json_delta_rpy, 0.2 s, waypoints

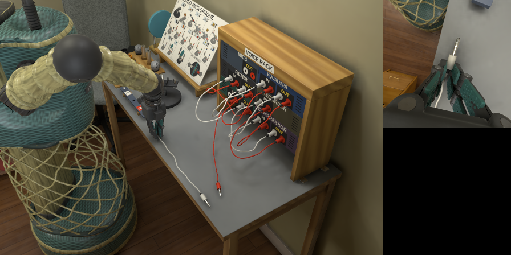R 493 -91 831, -1 1 -100, 77 64 0, 13. Camera 834 -1209 1827, -13 75 -65, 99 15 -3

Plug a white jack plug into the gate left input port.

{"arm": {"position": {"x": 14.5, "y": 5.6, "z": 27.8}, "rotation": {"roll": 0.0, "pitch": 0.0, "yaw": -10.5}, "grip": 0.00}}
